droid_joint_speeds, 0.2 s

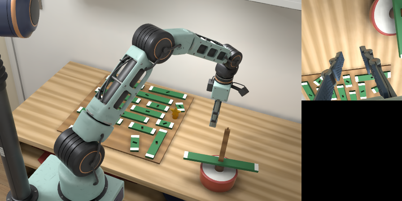R joints 24 41 -8 78 9 61 49, 546 -268 171, 1 4 -100, -99 -13 -2, 43. Torso joints 410. Base. Camera -583 -447 1105, 73 29 -61, 39 -92 4

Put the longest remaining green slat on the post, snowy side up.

[-0.32, 0.11, 0.05, -0.16, 0.09, 0.07, 0.41, 0.69, 0.000, 0.000, 0.000, 0.00]
